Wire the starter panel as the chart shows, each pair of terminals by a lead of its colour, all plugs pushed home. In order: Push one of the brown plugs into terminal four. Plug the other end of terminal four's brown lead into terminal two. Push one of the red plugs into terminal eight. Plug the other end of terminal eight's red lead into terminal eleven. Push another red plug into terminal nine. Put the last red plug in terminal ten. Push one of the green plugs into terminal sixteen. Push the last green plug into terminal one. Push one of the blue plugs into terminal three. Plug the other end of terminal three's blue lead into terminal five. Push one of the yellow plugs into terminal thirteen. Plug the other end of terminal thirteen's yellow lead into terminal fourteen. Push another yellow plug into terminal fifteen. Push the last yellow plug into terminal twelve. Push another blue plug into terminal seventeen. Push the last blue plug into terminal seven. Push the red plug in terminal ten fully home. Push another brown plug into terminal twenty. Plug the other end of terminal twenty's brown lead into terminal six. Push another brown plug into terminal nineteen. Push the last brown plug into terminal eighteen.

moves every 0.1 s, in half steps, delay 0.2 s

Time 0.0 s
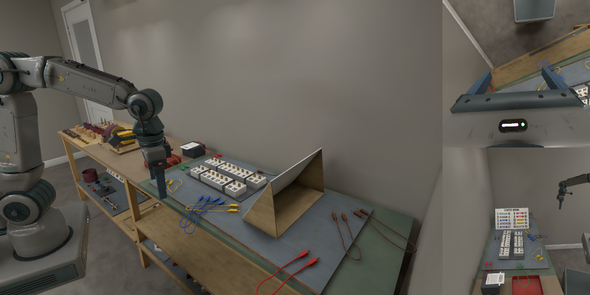C521 R457586390500600500457500591110e371506401

hold
B501500497
B504500489
B507500477
B511500464
R500500498 B515499453
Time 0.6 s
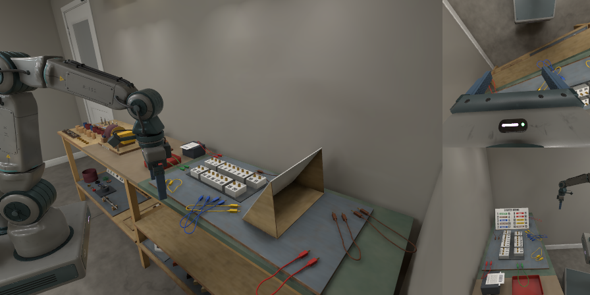C521 R458586388501600500460500592110e373506400

B518499444
B521499437
R500500498 B523499432
R500500498 B524498425
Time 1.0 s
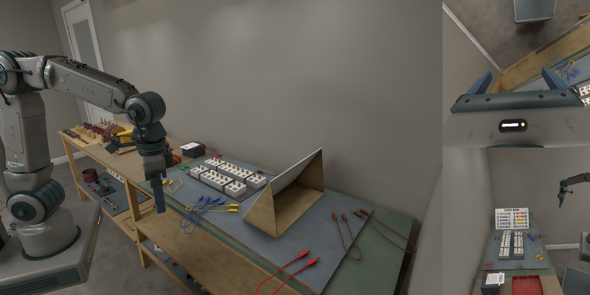C521 R462586371500600500475500597110e380506397

B525498420
B526498419
B527498420
R500500500 B526498421
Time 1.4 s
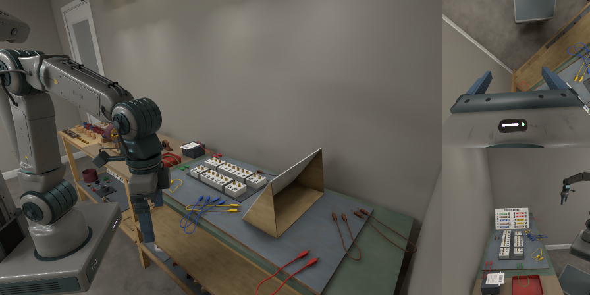C521 R464586347500600500497500600110e390506391

B525498423
B523498429
B521498436
B519499444
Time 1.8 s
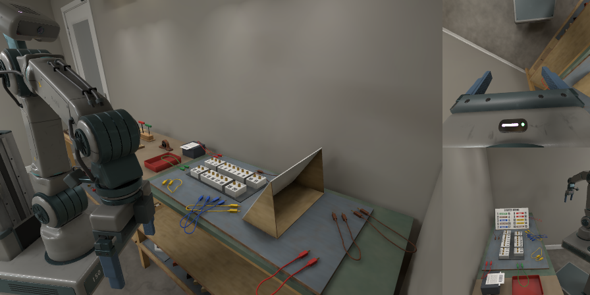C521 R461586323500600500520500598110e398506383

B516499453
B512499463
R500500502 B509499473
B505499485
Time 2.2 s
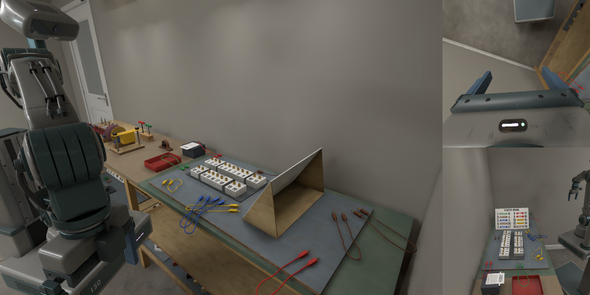C521 R456586308500600500534500594110e403506376

R503500503 B502499496
B501499506
B504499515
B506500524
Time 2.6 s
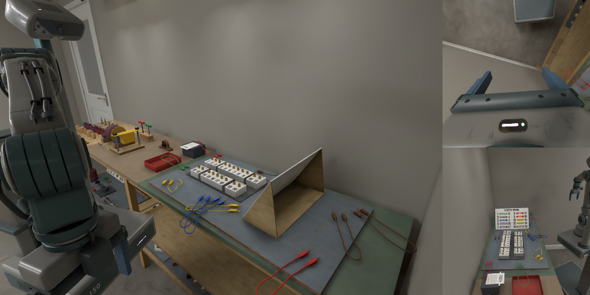C521 R455586306500600500536500593110e404506375

B509500533
B511500541
B513500549
R502500500 B515500556
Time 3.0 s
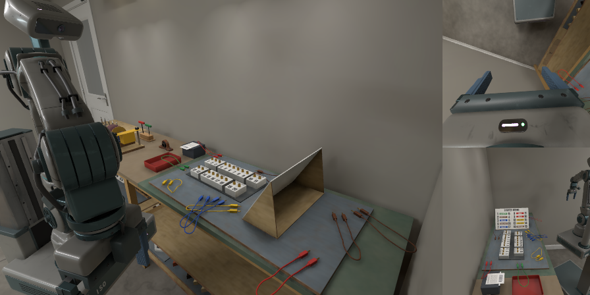C521 R466586312500600500528500596110e408506377

B516501563
B518501570
R501500502 B519501576
B521501579
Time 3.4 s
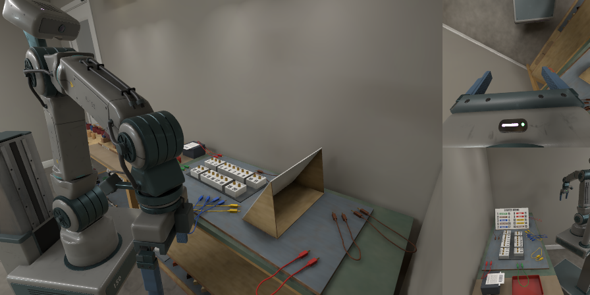C521 R485586327500600500512500599110e417506381

B522502584
B523502587
B523502589
B523502588
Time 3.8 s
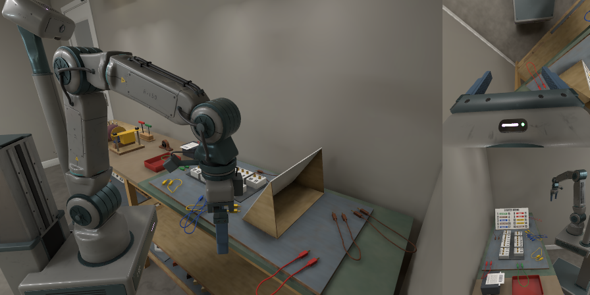C521 R507586352500600500488500599110e428506388

B523502589
B523502588
B523502586
B523502584
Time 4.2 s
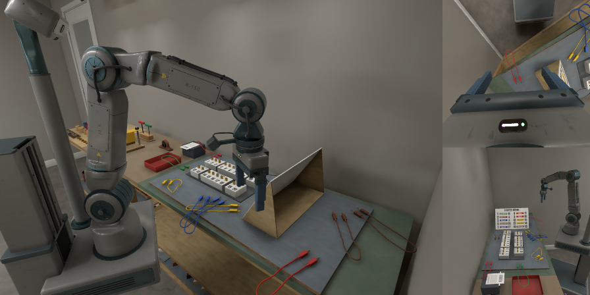C521 R522586383500600500464500593110e438506399

B521502580
B520502575
B519502569
B517502562
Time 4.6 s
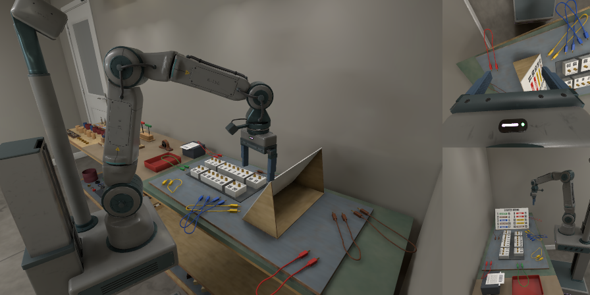C521 R530586416500600500443500582110e444506411

B515501555
R499500498 B513501548
B511501541
R500500498 B509501534
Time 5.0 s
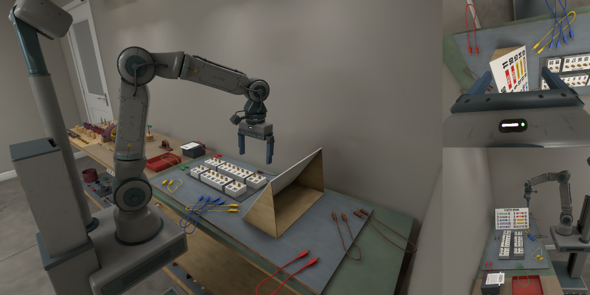C521 R530586439500600500430500572110e446506421

B507501524
B505501516
R500500498 B502501507
hold
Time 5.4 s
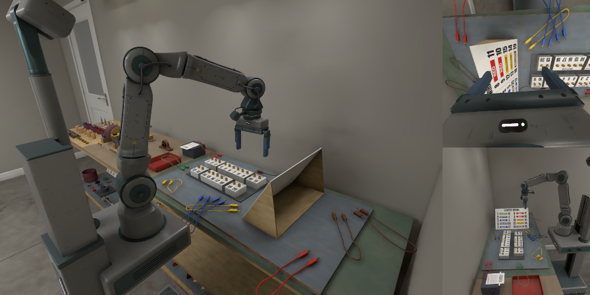C521 R529586450500600500425500566110e447506425

hold
hold
R502500500
hold
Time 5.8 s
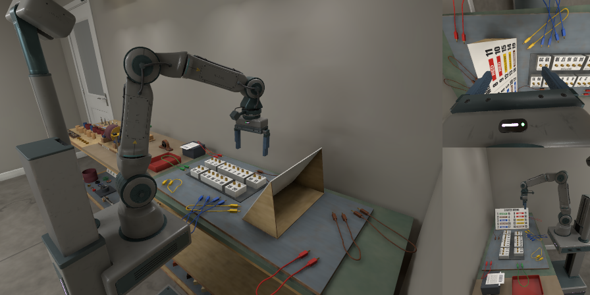C521 R529586450500600500425500566110e447506425

hold
hold
R509490523489506504500 B500500500
R518480545479512509460
R524482563474518512460
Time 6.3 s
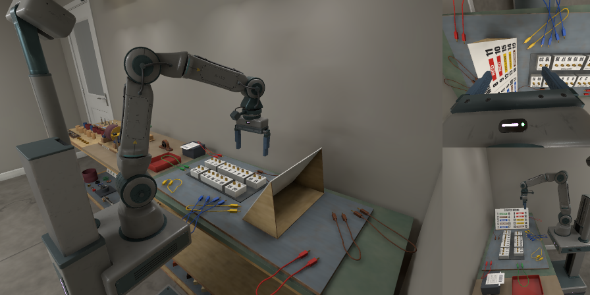C521 R530585452499600498426501567110e449507427

R521490567474522512460
R517500568478526513460
R515512567482530514468
R511520564487532513500
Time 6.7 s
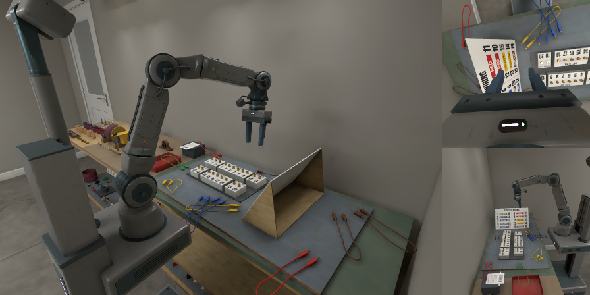C521 R534583466488597481437507577030e461513440

R508526562490534514500
R506532561493534513500
R506536559495536511500
R504538559498536510500
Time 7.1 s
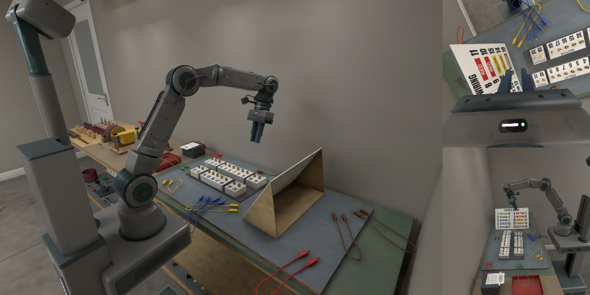C521 R536588479473594478457509590021e473523452

R503540556500536510500
R503542556502536509500
R503542554502536509500
R503542556502536509500
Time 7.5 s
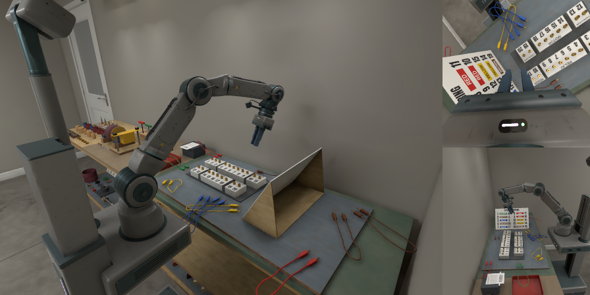C521 R537597491461591485481508598021e482533459

R507544557502538509500
R510548560504538509500
R512550561504536509500
R514554561504536509500
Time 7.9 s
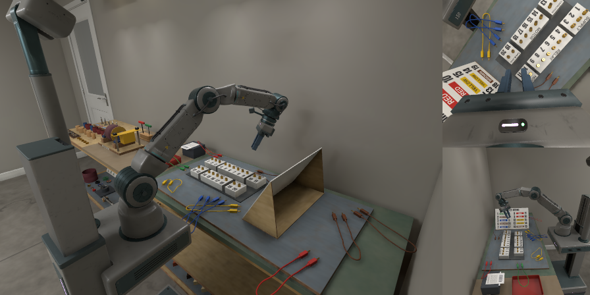C521 R538606504453588498508506599021e488542464

R518558564506536508500
R521564565506536508500
R527568566507536506500
R533576568509536506500
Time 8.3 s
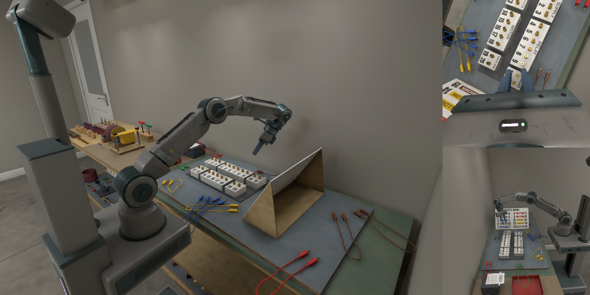C521 R541619517449585514533504594021e495553467

R538578565509534506500
R539576559507530504500
R535568552507524504500
R526550539506518501500
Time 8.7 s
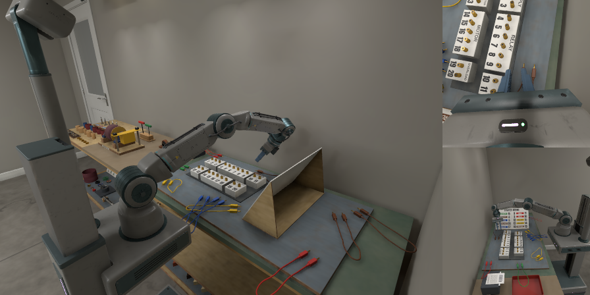C521 R549635531450581531555502583021e503570469

R521536526504512501500
R514522518502508500500
R510516511502506500500
R506510508
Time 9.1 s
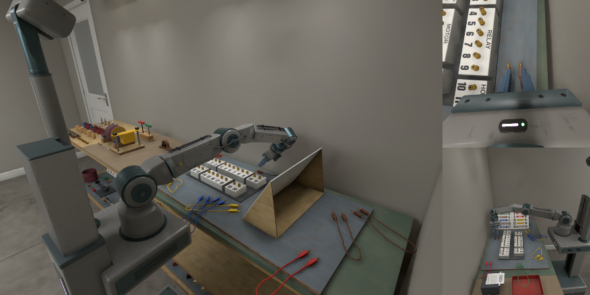C521 R553643537452579538563501577021e507584470

R503504505
R501504502
R502502500500502500500
R500502500
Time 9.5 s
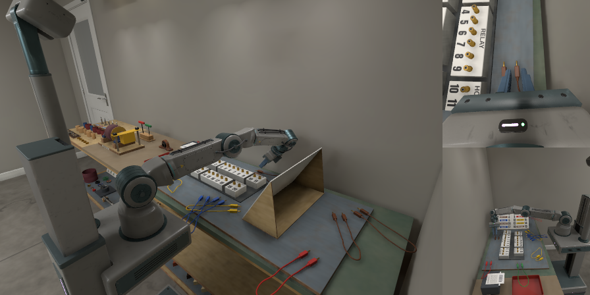C521 R554645538453579539564501577021e507587470

hold
hold
hold
R495518505
R487538511502502500500
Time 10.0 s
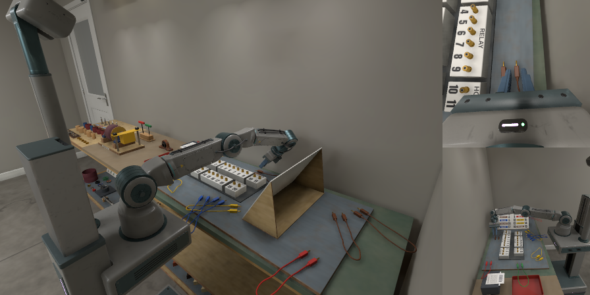C521 R554645538453579539565501576021e507586470

R484540515
R487528513
R492514506
R496504501
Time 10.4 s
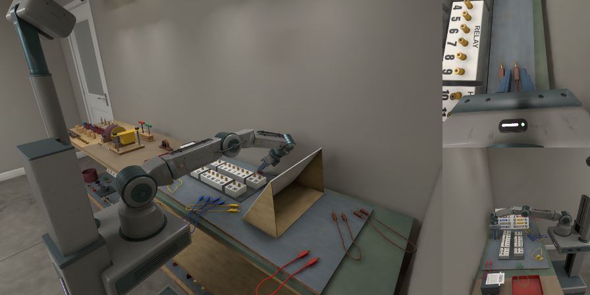C521 R552651541453579540566500575021e506587471

hold
R500498500
hold
hold
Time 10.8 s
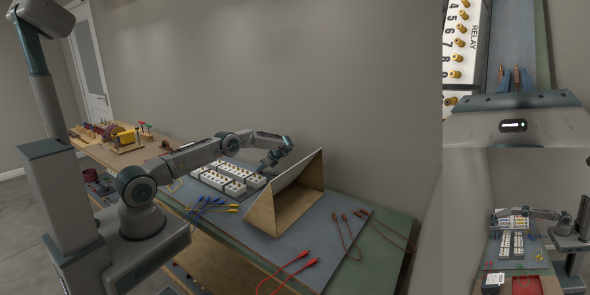C521 R551652541453579540566500575021e506586472

R500502500
R500506500
hold
hold
hold
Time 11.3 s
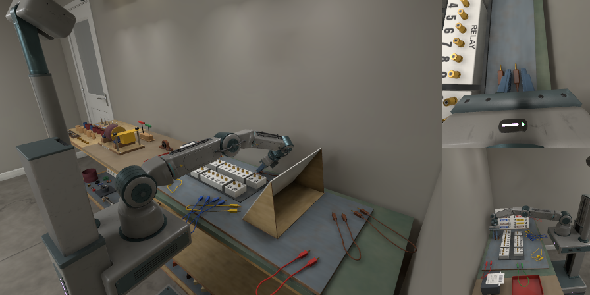C521 R551653541453579540566500575021e506587472

R500502500
R500506500
hold
hold
hold
